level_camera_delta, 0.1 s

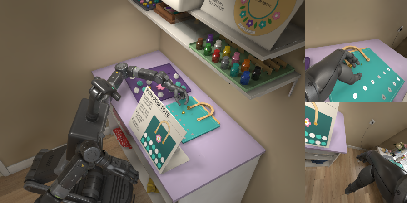R -156 1016 620, 0 100 0, 100 0 -6, 96, tips 15 -12 123, 21 106 124, 4 106 125, -13 107 122, -28 104 102. L 164 1179 1246, 18 64 -75, -97 0 -23, 24, tips 15 -27 124, 24 -67 125, 6 -67 125, -10 -40 66, -21 -39 60. Base. Camera 2060, -2 68 73, 100 3 0

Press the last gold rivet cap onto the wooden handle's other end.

R500500500 L501500497510500502505t500503501i500498500m500498501r500500500l500500500 B500500500
